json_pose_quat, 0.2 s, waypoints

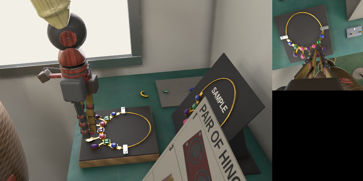R 341 183 71, 0 -1 -100, 19 -98 1, 12. Camera 660 -314 567, -27 79 -55, 96 29 -6
{"arm": {"position": [0.341, 0.183, 0.071], "rotation": [0.003, 0.996, 0.095, -0.001], "gripper": 0.012}}

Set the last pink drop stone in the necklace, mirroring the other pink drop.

{"arm": {"position": [0.340, 0.182, 0.065], "gripper": 0.010}}
